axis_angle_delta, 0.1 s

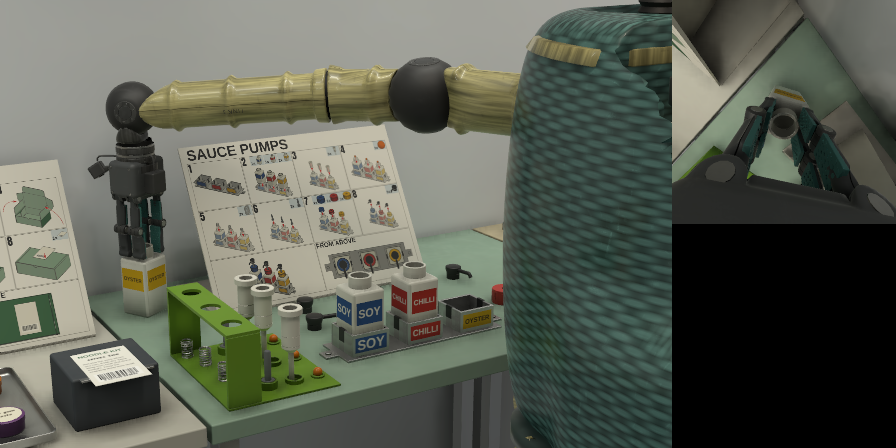R 871 327 122, 0 -1 -100, 49 -87 1, 33. Camera -858 918 660, 84 -47 -27, -49 -87 -1

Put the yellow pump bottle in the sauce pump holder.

position: -0.1 -0.1 0.4; gripper: 0.0
